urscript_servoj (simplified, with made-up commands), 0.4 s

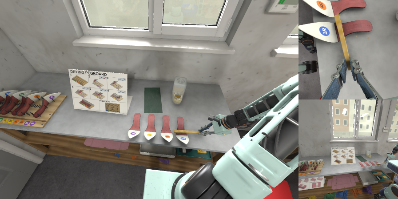R joints 49 47 11 119 35 26 12, 388 -154 40, 16 37 -92, 98 4 18, 13. Torso joints 410. Base. Head 6 49. Camera -2 143 763, 66 7 -75, 10 -99 0
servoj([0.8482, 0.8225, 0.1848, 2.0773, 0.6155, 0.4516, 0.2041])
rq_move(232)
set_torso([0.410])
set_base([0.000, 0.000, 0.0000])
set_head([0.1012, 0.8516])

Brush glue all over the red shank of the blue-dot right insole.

servoj([0.8685, 0.8387, 0.1366, 2.0003, 0.5798, 0.5189, 0.2023])
rq_move(238)
set_base([0.000, 0.000, -0.0001])
set_head([0.0982, 0.8502])
